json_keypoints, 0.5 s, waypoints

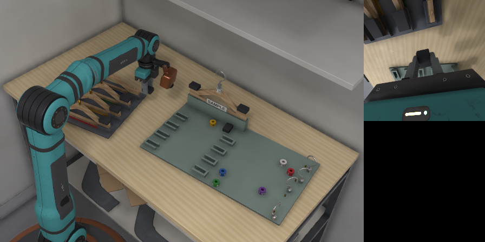R 655 -18 121, 1 -1 -100, 100 1 1, 29. Camera -612 -798 1376, 65 32 -69, 46 -89 3
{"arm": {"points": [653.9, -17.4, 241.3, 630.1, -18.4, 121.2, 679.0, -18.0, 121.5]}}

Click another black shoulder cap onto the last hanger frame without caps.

{"arm": {"points": [690.7, 68.4, 231.7, 681.6, 68.4, 111.6, 701.6, 68.6, 111.8]}}
